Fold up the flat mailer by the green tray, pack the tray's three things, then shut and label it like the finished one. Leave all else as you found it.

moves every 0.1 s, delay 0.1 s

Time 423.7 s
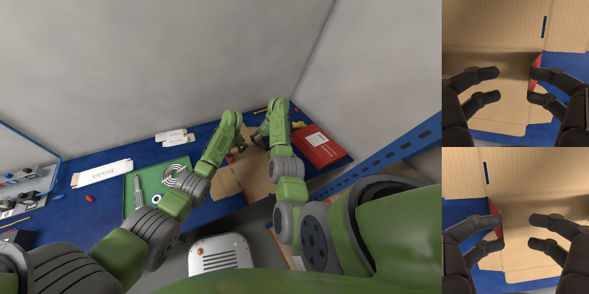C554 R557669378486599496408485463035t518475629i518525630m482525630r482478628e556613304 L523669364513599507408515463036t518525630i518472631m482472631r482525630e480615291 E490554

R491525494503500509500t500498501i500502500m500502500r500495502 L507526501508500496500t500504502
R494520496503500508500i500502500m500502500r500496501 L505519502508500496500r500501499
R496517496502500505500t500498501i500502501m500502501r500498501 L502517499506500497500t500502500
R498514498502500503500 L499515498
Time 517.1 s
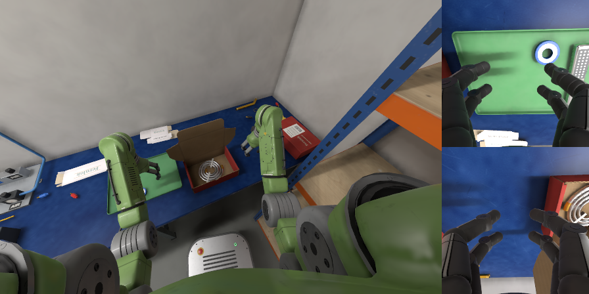C554 R542651356495599513408500460040t518472647i518528647m482527647r482472647e548619276 L410661321500600500407500464071t518545647i518458647m482457646r482542647e441622255 E490554

L450499491500494501500t500501500i500501500m500502500r500499500
L450500491500495501500t500496500
L451503491500495501500t500492499i500508499m500508499r500493499
L454509492500495501500t500499500i500499500m500499500r500502500
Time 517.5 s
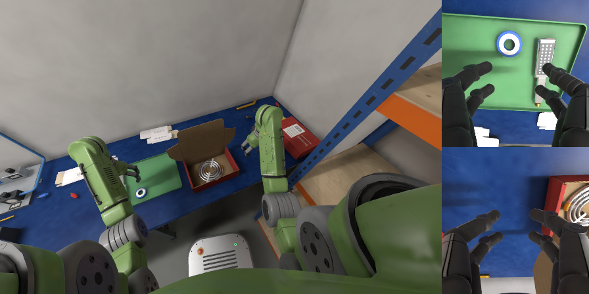C554 R542651356495599513408500460040t518472647i518528647m482527647r482472647e548619276 L388661318500600500410500456065t518542647i518461647m482461646r482539646e433621259 E490554

L462522492500496501500t500499500m500498500
L473532493t500501500
L486523496
L497508499
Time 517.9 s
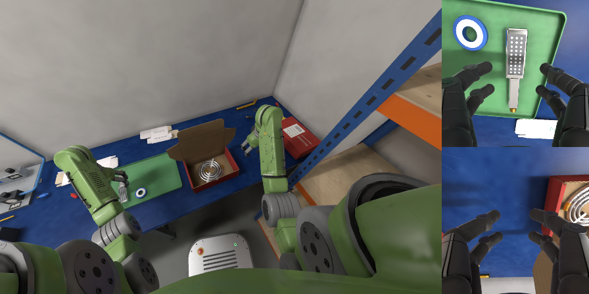C554 R542651356495599513408500460040t518472647i518528647m482527647r482472647e548619276 L376671315501600499412500453065t518541647i518460647m482460646r482540647e428624260 E490554

hold
hold
hold
hold
